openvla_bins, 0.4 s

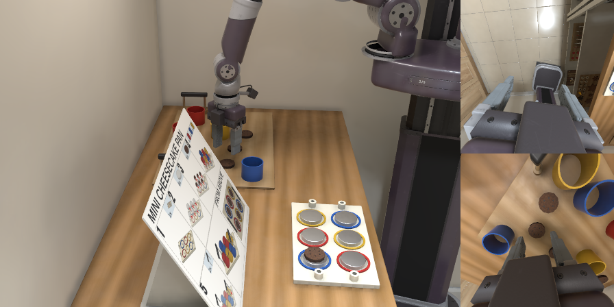R -10 -21 1443, 0 88 47, -76 -31 57, 53. L 658 52 967, 0 88 47, -95 -15 28, 94. Base. Camera 1594, 0 -88 -47

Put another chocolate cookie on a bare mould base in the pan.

129 150 140 128 128 128 145 128 128 128 128 128 128 255 128 128 128
